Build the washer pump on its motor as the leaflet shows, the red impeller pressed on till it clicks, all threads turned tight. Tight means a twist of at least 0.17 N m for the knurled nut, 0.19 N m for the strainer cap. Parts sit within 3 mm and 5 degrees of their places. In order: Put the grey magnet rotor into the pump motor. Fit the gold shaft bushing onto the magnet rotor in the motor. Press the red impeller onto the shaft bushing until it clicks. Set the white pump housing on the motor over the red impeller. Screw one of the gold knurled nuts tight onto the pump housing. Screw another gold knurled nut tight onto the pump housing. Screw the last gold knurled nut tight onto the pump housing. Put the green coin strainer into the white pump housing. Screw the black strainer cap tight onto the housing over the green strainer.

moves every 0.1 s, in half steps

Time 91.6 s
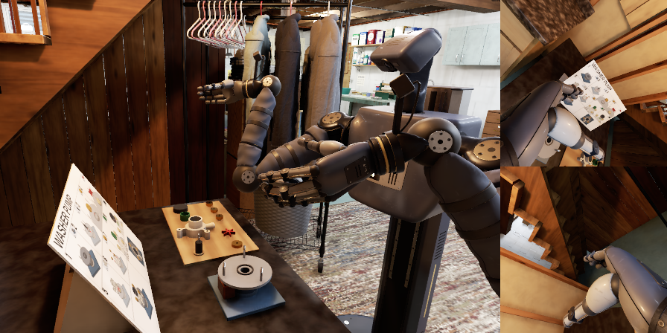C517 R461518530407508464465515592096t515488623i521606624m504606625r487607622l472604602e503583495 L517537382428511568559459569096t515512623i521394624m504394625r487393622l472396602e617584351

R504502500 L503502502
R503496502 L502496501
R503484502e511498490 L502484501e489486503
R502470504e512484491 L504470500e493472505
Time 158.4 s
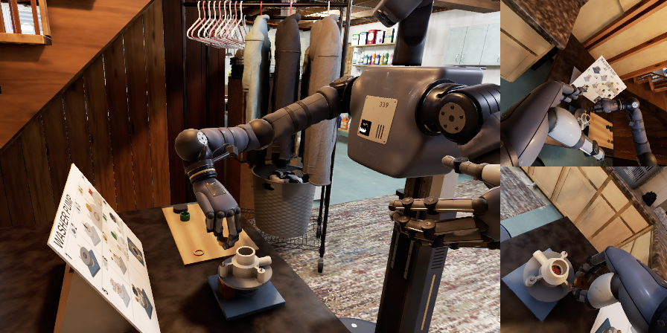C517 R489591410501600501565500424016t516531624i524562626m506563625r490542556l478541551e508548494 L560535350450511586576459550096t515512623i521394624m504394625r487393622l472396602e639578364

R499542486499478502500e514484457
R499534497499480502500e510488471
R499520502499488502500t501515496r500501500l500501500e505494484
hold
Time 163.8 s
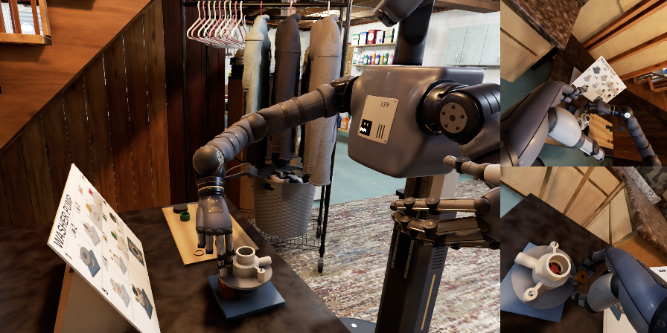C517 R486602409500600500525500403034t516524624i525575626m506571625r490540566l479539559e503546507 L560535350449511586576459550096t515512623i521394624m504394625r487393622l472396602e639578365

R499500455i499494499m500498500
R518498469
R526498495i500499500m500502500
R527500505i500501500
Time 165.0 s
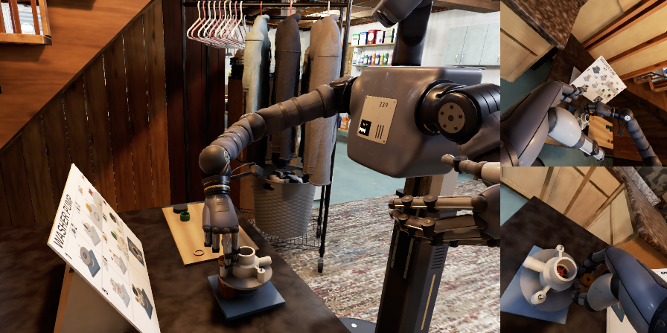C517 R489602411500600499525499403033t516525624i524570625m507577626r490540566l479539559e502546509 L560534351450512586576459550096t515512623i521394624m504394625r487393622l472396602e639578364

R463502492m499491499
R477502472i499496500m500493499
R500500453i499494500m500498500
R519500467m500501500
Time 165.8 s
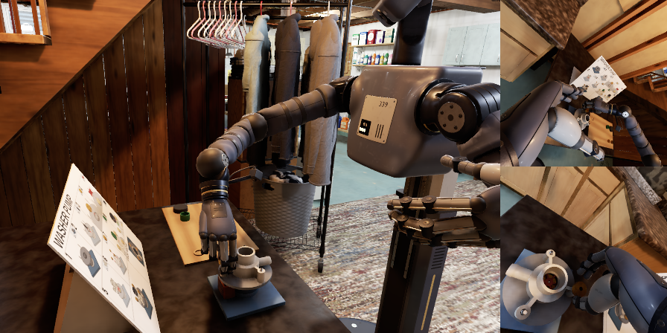C517 R490602405500600500524500403035t511519625i524569626m506570625r490540566l479539559e503545503 L559535351450511586576459550096t515512623i521394624m504394625r487393622l472396602e638578365

R512500495t506507500
Rt505508499
Rt504510499
Rt502511499
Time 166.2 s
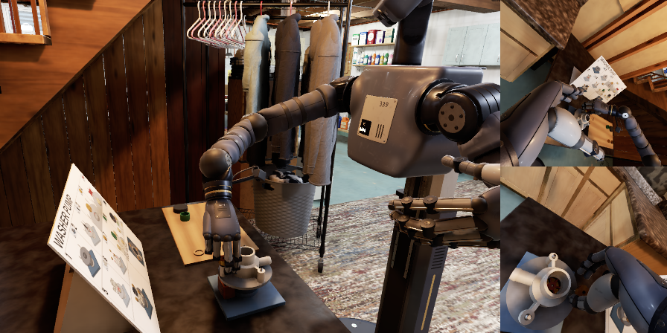C517 R492602404500600500524500403036t517519625i524570626m506570625r490540566l479539559e504545503 L559535351450511586576459550096t515512623i521394624m504394625r487393622l472396602e639578365

Rt501511498
Rt499510498
R503500495t499510498
R510498492t498510498
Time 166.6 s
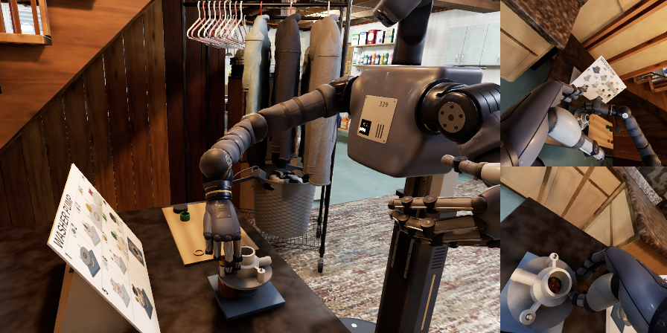C517 R492602405500600500524500403033t519522625i524570626m506570625r490540566l479539559e504545503 L560535351450511586576459550096t515512623i521394624m504394625r487393622l472396602e639578365

R515498495t497510498
R502498524t496509498
R485500554t496505499
R473500542t497500500
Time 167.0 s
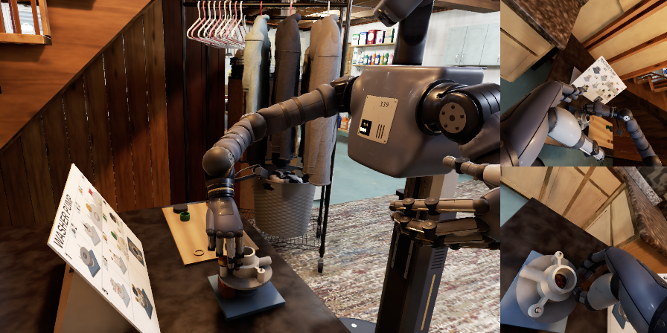C517 R492602409500600500524500403023t515531623i524570626m506570625r490540566l479539559e502545509 L560535350450511586576459550096t515512623i521394624m504394625r487393622l472396602e639578365

R468500511t500494501
R461502496t501493501m499495499
R463502492t501494501m499492498
R478502473m499493499
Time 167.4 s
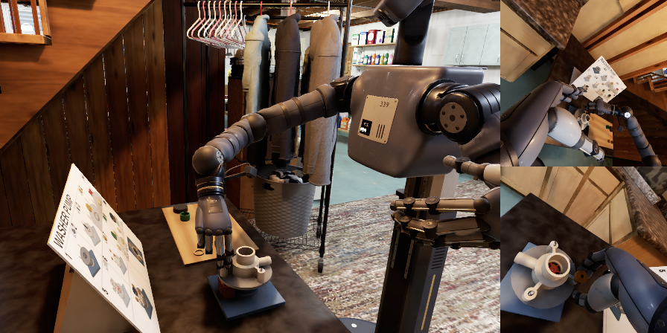C517 R486602409501600500525500403032t515525624i525575626m506570625r490540566l479539559e503546507 L560535350449511586576459550096t515512623i521394624m504394625r487393622l472396602e639578365

R500500453i499494499m500498500
R518498469m500501500e505492473
R526498495i500499500e495492509
R529500506
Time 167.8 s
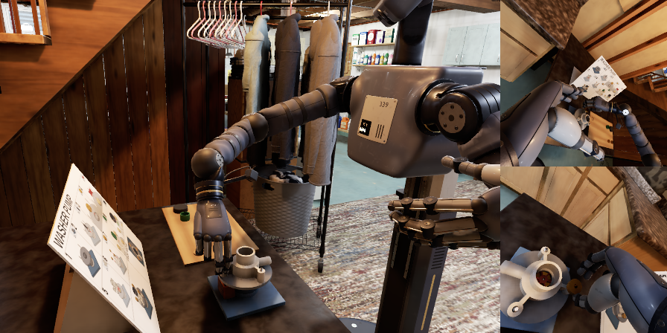C517 R488602404500600500524500403032t512522624i524569625m506569625r490540566l479539559e504544501 L559535350450511586576458550096t515512623i521394624m504394625r487393622l472396602e638578365

R531500502i500501500
R534500494t506504500
R529500494t507506500
R510500522t506509499
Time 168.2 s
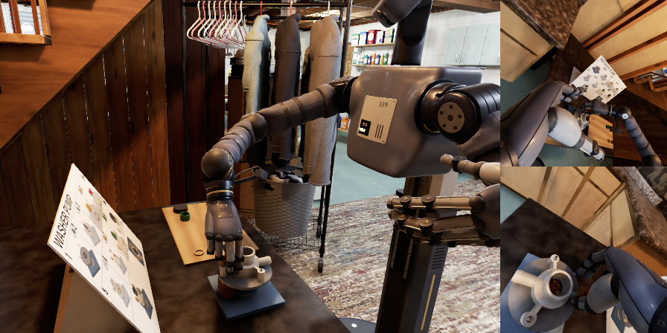C517 R493602404500600500524500403035t515519625i524570625m506570625r490540566l479539559e503545503 L559535351450511586576459550096t515512623i521394624m504394625r487393622l472396602e638578364

R486500552t503508499
R470500543t499501500
R467500513t497498500
R463502497
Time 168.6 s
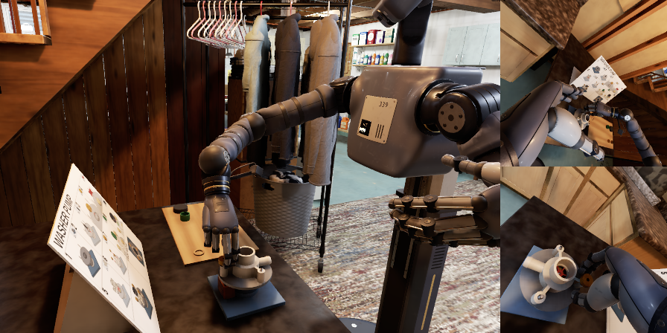C517 R489602411500600499525499403033t516525624i524570625m507577626r490540566l479539559e502545509 L560534351450512586576459550096t515512623i521394624m504394625r487393622l472396602e639578364

R463502492m499492499
R477502472i499496500m500493499
R499502455i498494499m500498499
R518500469m500501500e505492473
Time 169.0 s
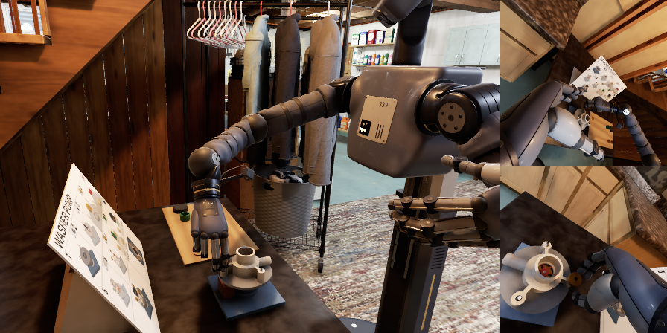C517 R485602406500600500524500403030t515524624i524571626m506568625r490540566l479539559e504545501 L559535351450511586576459550096t515512623i521394624m504394625r487393622l472396602e639578364

R526498495i500499500
R527498505i500501500
R532500500
R534500494t506504500i500501500
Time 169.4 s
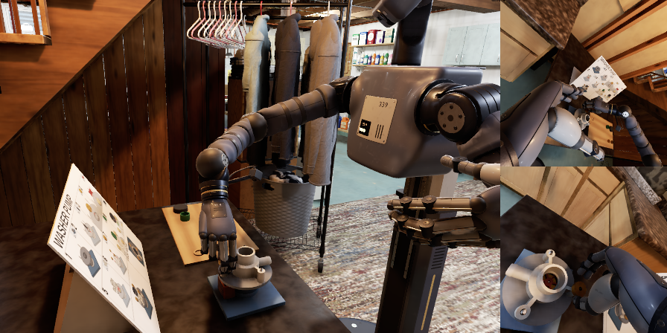C517 R489602405500600500524500403035t511519624i523569625m506569625r490540566l479539559e503545503 L559535351450511586576459550096t515512623i521394624m504394625r487393622l472396602e638578364

R529500494t507507500
R508498521t505509500
R485500554t502508499
R472500544t499501500
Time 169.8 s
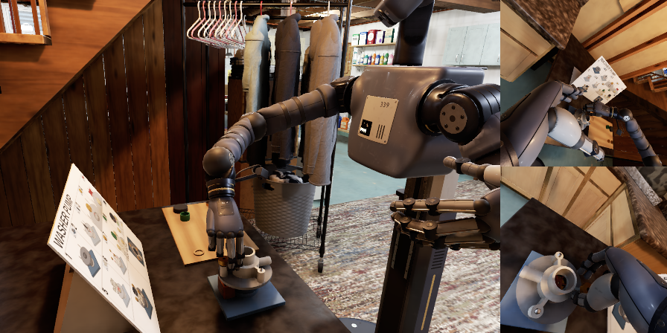C517 R492602409500600500524500403029t517526624i523570625m506570625r490540566l479539559e502545509 L560535350450511586576459550096t515512623i521394624m504394625r487393622l472396602e639578364

R468500511t498498500
R461502496
R463502492m499492498
R478502473m500494499
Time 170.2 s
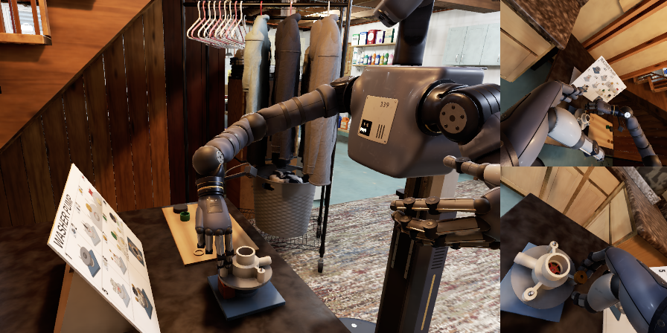C517 R486602409500600500525500403033t515524624i525575626m506570625r490540566l479539559e503545507 L560535350449511586576459550096t515512623i521394624m504394625r487393622l472396602e639578364

R501500454i499494499m500498500e510490448
R518500469m500501500
R524500495i500499500
R527500505i500501500
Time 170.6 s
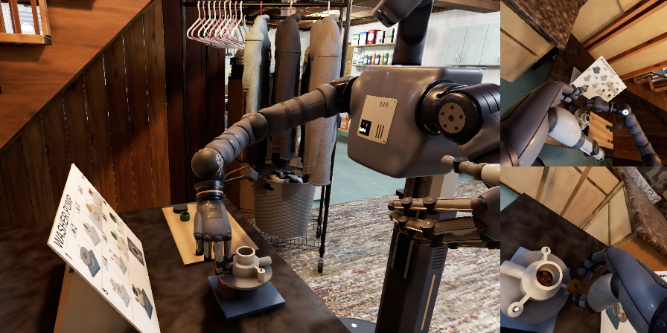C517 R488602404500600500524500403032t512522624i524569625m506569625r490540566l479539559e504544502 L559535350450511586576459550096t515512623i521394624m504394625r487393622l472396602e638578364

R532500500
R534500494t505504500
R530500488t506507499
R520498489t505509499
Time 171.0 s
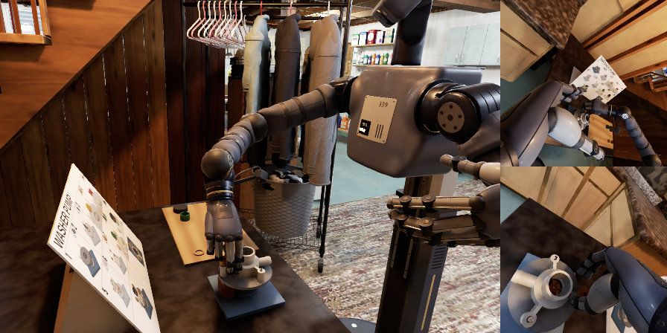C517 R493602404500600500524500403037t515518625i524570625m506570625r490540566l479539559e503545503 L559535351450511586576459550096t515512623i521394624m504394625r487393622l472396602e638578364

R509498493t503510499
Rt500504500
Rt498499500
Rt498497500
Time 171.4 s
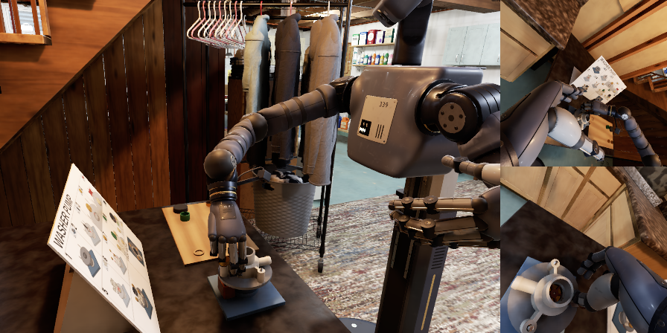C517 R495602403500600500524500403028t517526624i524570625m506570625r490540566l479539559e503545502 L559535351450511586576459550096t515512623i521394624m504394625r487393622l472396602e639578364

hold
R494500518t499498500
R483500553t498499500
R474500557t499499500
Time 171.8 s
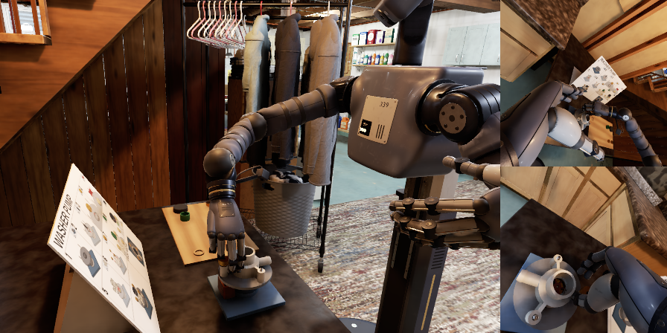C517 R494602406500600500524500403031t516524624i524570625m506570625r490540566l479539559e502545507 L560535350450511586576459550096t515512623i521394624m504394625r487393622l472396602e639578364

R470500524
R465502500
R461502496m500492498
R470502485
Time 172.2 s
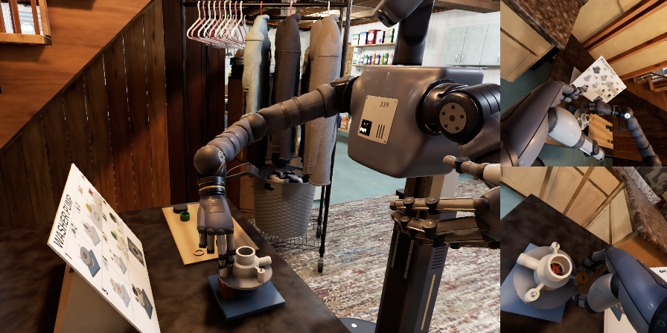C517 R487602410500600500525500403035t515523624i525574626m506572625r490540566l479539559e503545507 L560535350450511586576459550096t515512623i521394624m504394625r487393622l472396602e639578364

R488502461i499495500m500495500e509490449
R511500458i499494500m500500501
R525498482i500498500
R527498502m500502500
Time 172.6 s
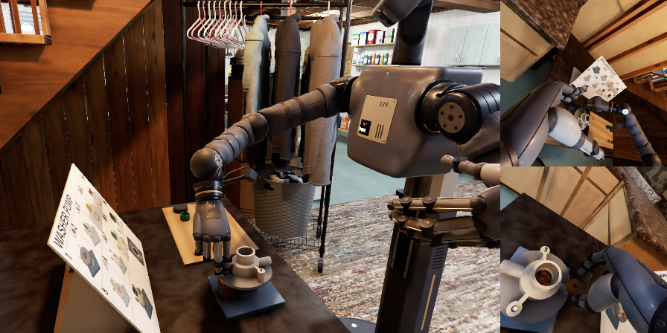C517 R487602404500600500524500403032t513522624i524569626m506569625r490540566l479539559e504544501 L559535350450511586576459550096t515512623i521394624m504394625r487393622l472396602e639578364

R530498504i500501500
R532500498t505503501
R531500490t506506500
R520500505t506509500
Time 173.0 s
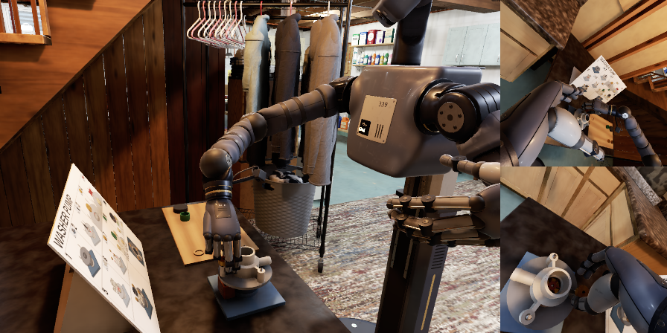C517 R493602404500600500524500403037t514517625i524570625m506570625r490540566l479539559e503545503 L559535351450512586576459550096t515512623i521394624m504394625r487393622l472396602e638578364

R499500541t504510499
R478500554t501505499
R468500527t498499500
R465500500
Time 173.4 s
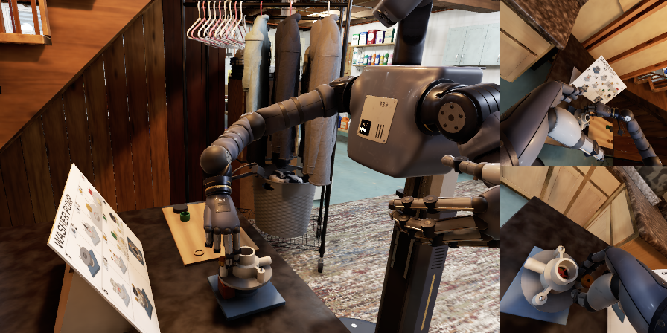C517 R491602411500600499524499403031t517526624i524570625m507575626r490540566l479539559e502545509 L560535351450511586576459550096t515512623i521394624m504394625r487393622l472396602e639578365

R459502495m499493498
R471502483m499492498e503490472
R491502460i499495499
R510500459i499494499m500500501
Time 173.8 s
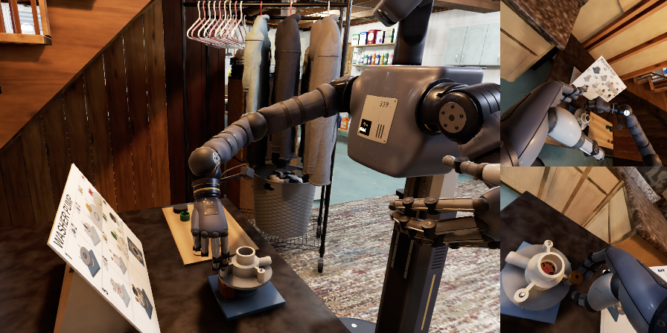C517 R485602406500600500524500403030t515524625i524571626m506568625r490540566l479539559e503544502 L559535351450511586576459550096t515512623i521394624m504394625r487393622l472396602e639578365

R524498484i500499500m500501501
R527498502
R531498502m500501500
R533500496
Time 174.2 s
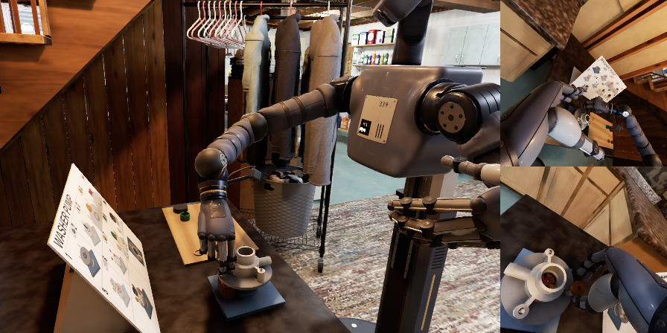C517 R490602405500600500524500403035t511519625i524569625m506569626r490540566l479539559e503544503 L559535351450511586576459550096t515512623i521394624m504394625r487393622l472396602e638578365

R533500491t506506499
R522498506t506509499
R496498542t504510499
R476500553t501504500
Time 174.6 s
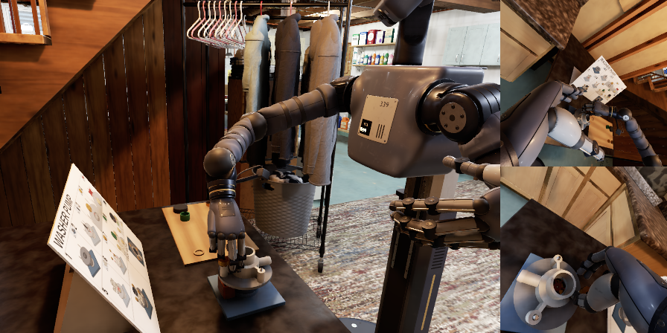C517 R493602408500600500524500403029t517525624i524570625m506570626r490540566l479539559e502545507 L560535350450511586576459550096t515512623i521394624m504394625r487393622l472396602e639578365

R469502526t499499500
R467502501t498497500e500494488
R461502496m499493498
R469502482m499492498
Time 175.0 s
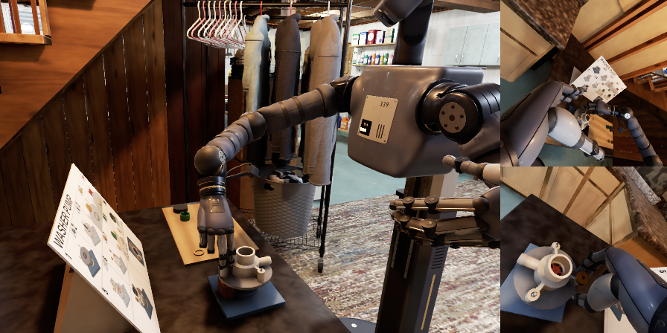C517 R487602410500600500525500403034t516524624i525574626m506572626r490540566l479539559e502544507 L560535350449511586576459550096t515512623i521394624m504394625r487393622l472396602e639578365

R488502461
R510500459i499495499m501500500
R525498482i499499499m500501500
R527498502m500502500
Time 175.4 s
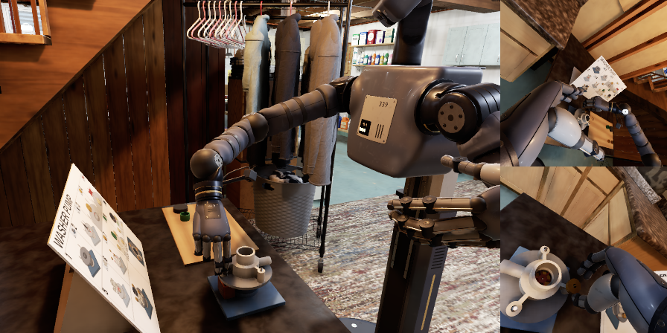C517 R487602404500600500524500403032t513522624i524569625m506569625r490540566l479539559e504544501 L559535350450511586576459550096t515512623i521394624m504394625r487393622l472396602e638578365

R530498504t502502500i500501500
R534500497t504504500
R534500490t505506500
R519500507t506509499
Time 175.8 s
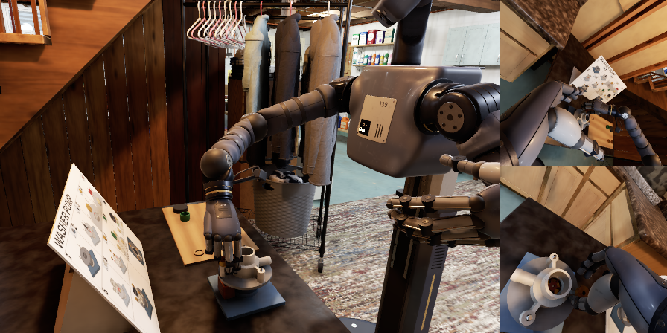C517 R493602404500600500524500403038t514517625i524570625m506570625r490540566l479539559e503545503 L559534351450512586576459550096t515512623i521394624m504394625r487393622l472396602e638578365

R496498542t504510499e487494546
R484500555t501505499
R490500533t499499500
Rt498498500
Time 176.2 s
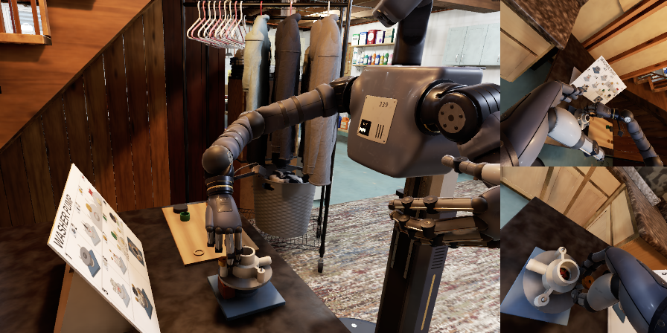C517 R492602411500600499524499403031t517526624i524570625m506575626r490540566l479539559e501544511 L559535351450511586576459550096t515512623i521394624m504394625r487393622l472396602e639578365

Rm500493499
R499502502t499499500m500492499
R490502501m500492499
R478502499
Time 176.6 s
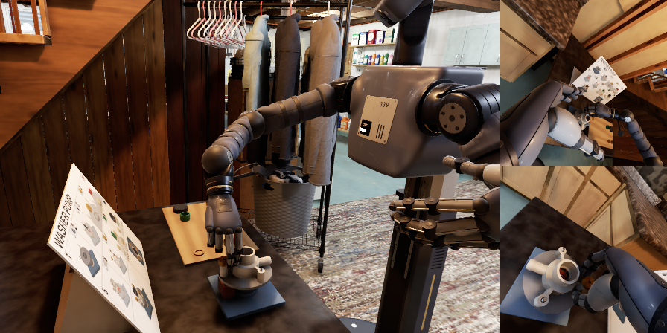C517 R492602411500600500524500403032t515524624i524570625m507574626r490540566l479539559e502544510 L560535350450511586576459550096t515512623i521394624m504394625r487393622l472396602e639578365

R465502496m499492498
R457502498m499490497
R469502486
R490502462m500493498
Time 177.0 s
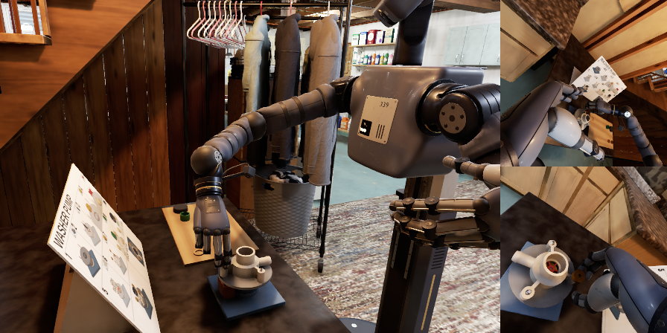C517 R486602410500600500524500403032t515524624i525575626m506567625r490540566l479539559e503544506 L560535350450511586576459550096t515512623i521394624m504394625r487393622l472396602e639578364

R511500458i499494500m500502501
R525500482i500498500m500505501
R527500502m500505501
R530500504i500501500m500503501
